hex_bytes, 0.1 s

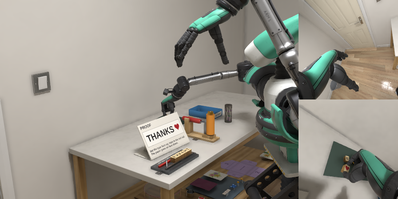R 77 578 1816, 0 100 0, -63 0 78, 11, tips 15 28 124, 15 63 125, 7 45 63, -10 42 56, -22 42 51. L 132 142 915, -1 100 0, 100 1 -4, 96, tips 15 12 123, 21 -106 124, 4 -106 125, -13 -107 122, -28 -104 102. Base. Camera 652, -1 25 97, 100 4 0

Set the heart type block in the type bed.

8517AB6EC8098177E4FFF800800800800800800800800800800800800800800800800800800800800800000800800800800800800800800800800800800800800800800800800
